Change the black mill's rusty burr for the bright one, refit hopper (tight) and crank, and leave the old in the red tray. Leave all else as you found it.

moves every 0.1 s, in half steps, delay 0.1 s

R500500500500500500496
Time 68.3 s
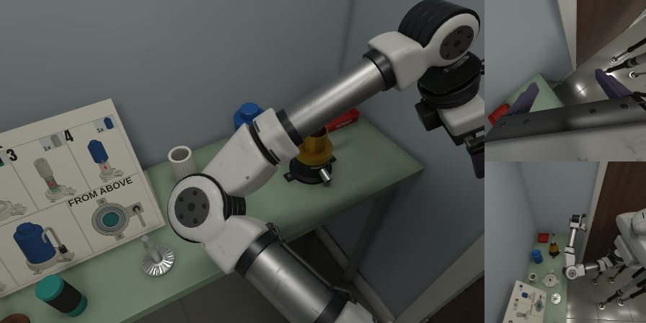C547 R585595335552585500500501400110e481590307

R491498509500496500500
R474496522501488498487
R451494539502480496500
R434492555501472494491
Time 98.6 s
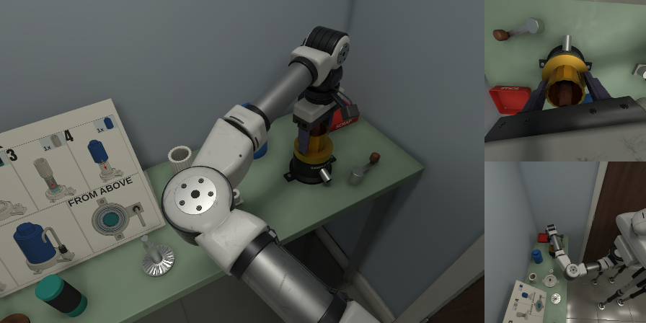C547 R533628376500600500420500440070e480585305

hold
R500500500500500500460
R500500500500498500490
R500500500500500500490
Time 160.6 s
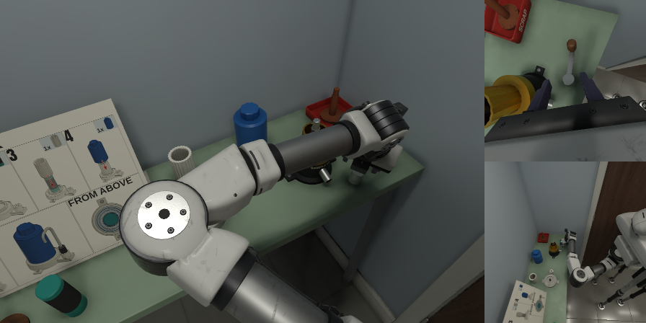C547 R559638364517588544585509449056e473577292

R503554504
R503540504
R499522502
hold
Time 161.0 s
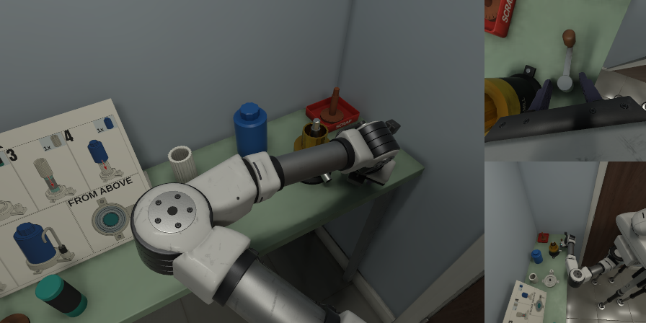C547 R560648365517588544585509449052e473581294

hold
R500500500500502500460
R500500500500502500460
R500500500500500500460
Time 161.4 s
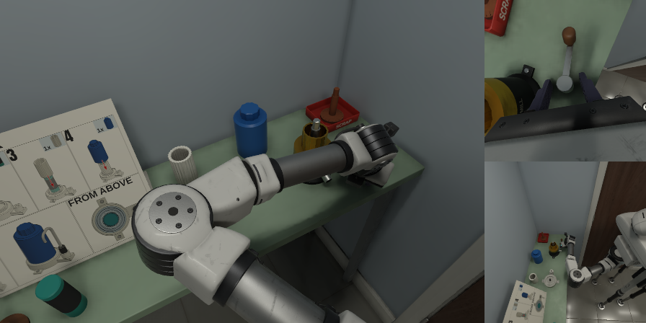C547 R559649365517588544585509448052e473581294

hold
hold
R500500500500500500463
hold
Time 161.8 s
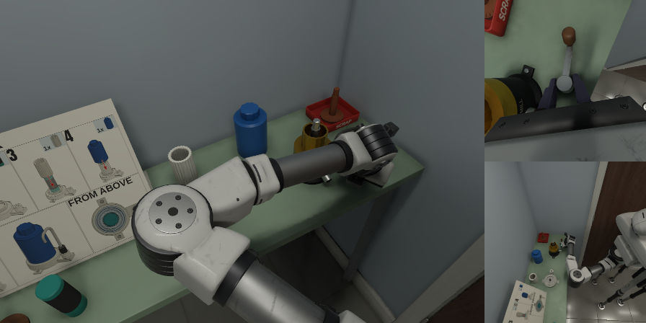C547 R559649365517588544585509449027e473581294

hold
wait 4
R500478500
R499452502
R493422505501502498500
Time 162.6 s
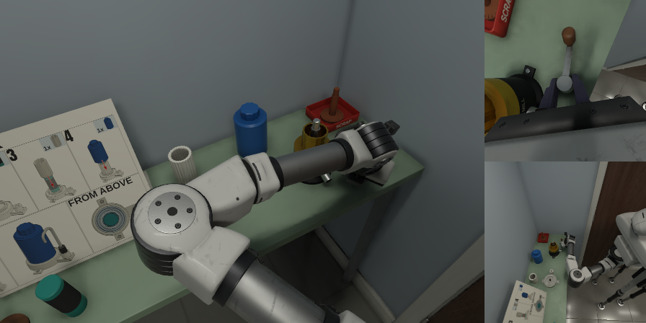C547 R559644365517588543585509449027e473579293

R485404507503506495500
R470396513508508490500
R459394521509512487500
R450396525510514485500
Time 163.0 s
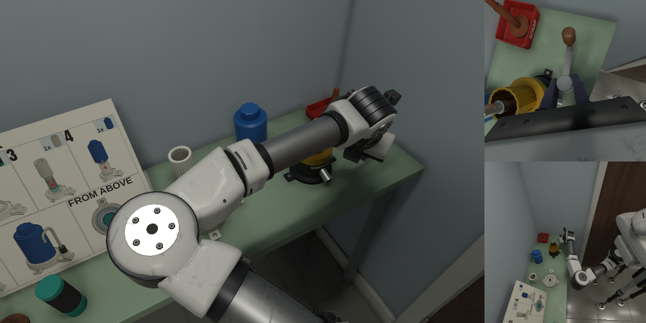C547 R553621368526585546582506443027e469576284

R445398529511516483500
R445402529511516483500
R448408529510516485500
R453430524510514485500
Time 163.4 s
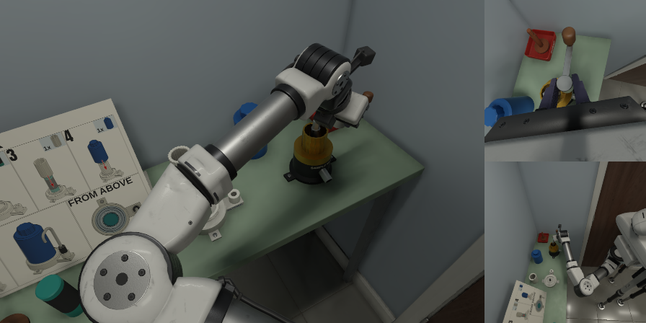C547 R542601374541577548575502434027e465581278

R459456521509512487500
R468498517508508490500
R477532513504506493500
R488546505
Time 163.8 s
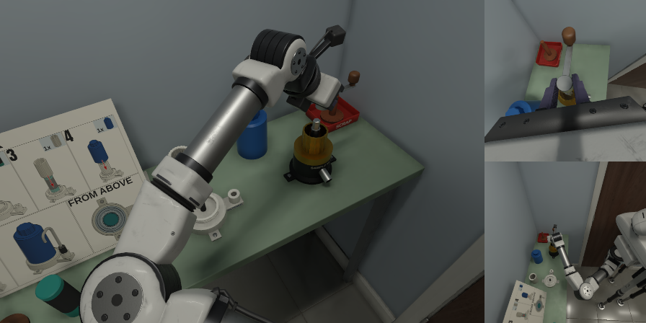C547 R535603377549572549571499430027e463589276

R495542502
R500524500
hold
hold
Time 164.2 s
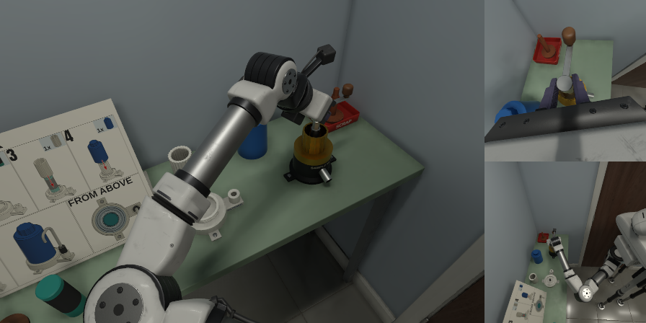C547 R535607377549572549571499430027e462593275

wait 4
R500502500
R500506500
R500510500
R498512499500502500500
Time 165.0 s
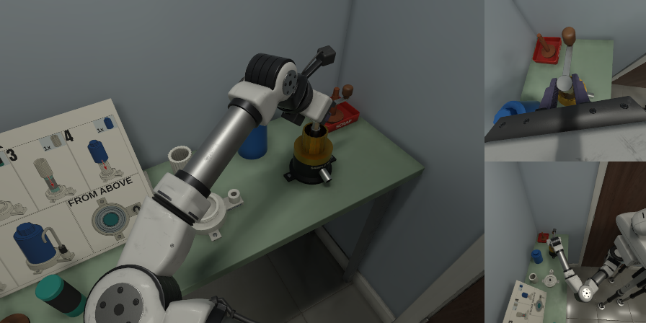C547 R535608377549572549571499430027e462593275

R498512499
R500510500
R500510500
R500510500
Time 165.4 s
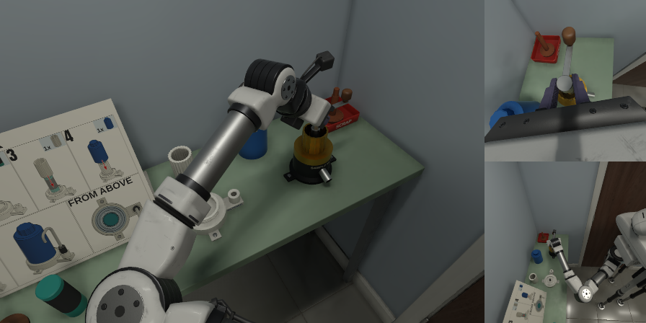C547 R535610377549572548571499429027e462595275

R500512500
R500510500
R500510500
R500510500
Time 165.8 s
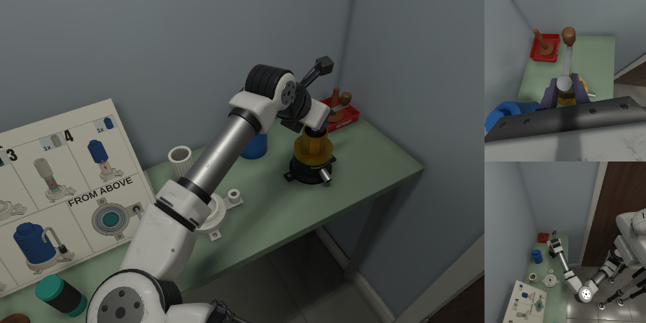C547 R535613377549572548571500429027e461596275

R500508500
R500504500
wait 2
R500502500500500500523
hold
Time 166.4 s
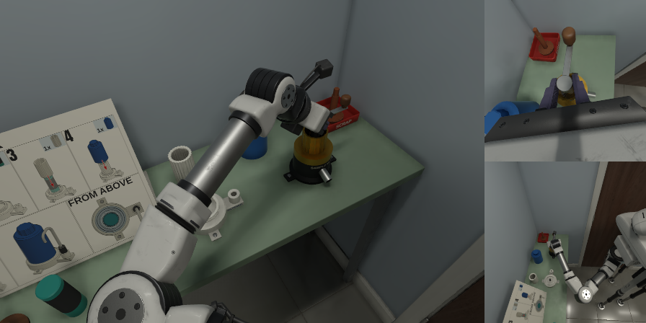C547 R535614377549572549571500429027e461596275

hold
hold
hold
hold
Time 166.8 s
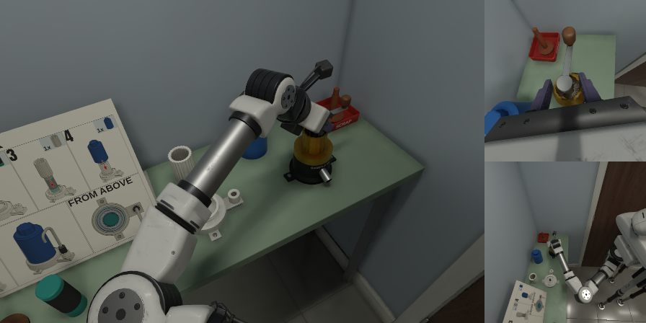C547 R535614377549572549571500429050e461597275

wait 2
R494478494500500500504
R488454489500500500511
R483426481
R478412477500500500517
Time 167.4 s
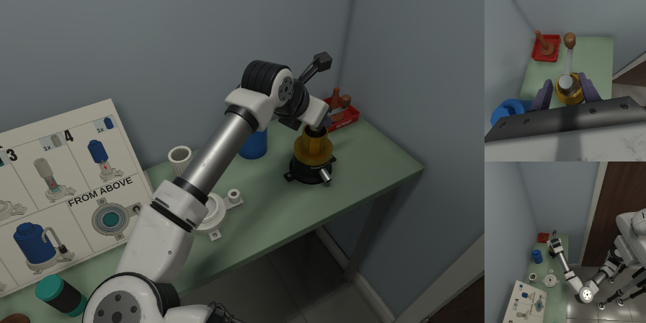C547 R533606375549572549571500429061e461593273

R477404476
R478408479500500500503
R483428481
R489450487
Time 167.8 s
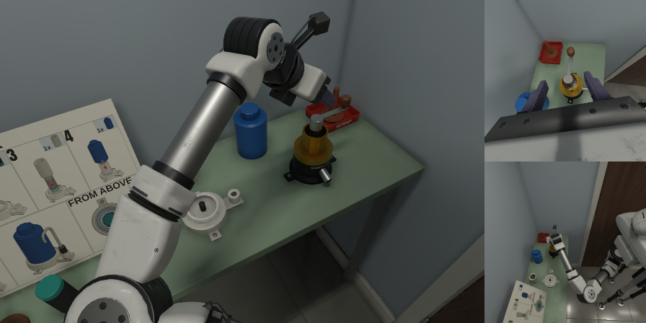C547 R529588371549572549571500429070e462585271

R494476494
R498492499
hold
hold
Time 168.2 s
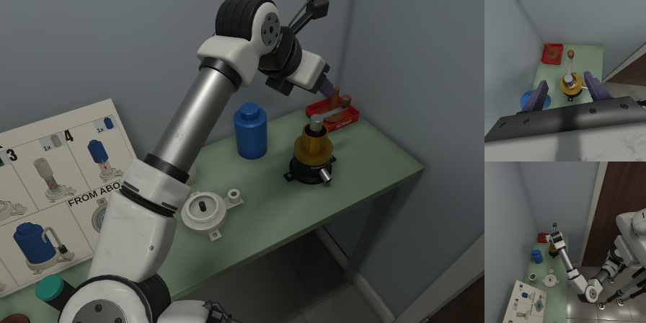C547 R528584370549572549571500429070e462583270

hold
hold
hold
hold
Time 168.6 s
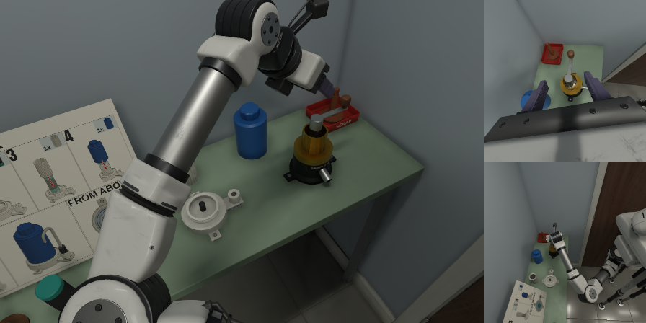C547 R528584370549572549571500429070e462583270

hold
hold
hold
hold
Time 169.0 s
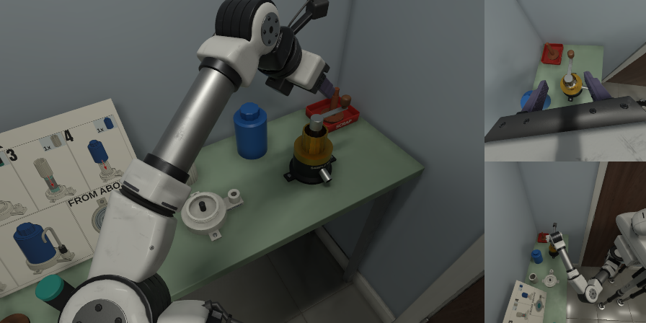C547 R528584370549572549571500429070e462583270

done
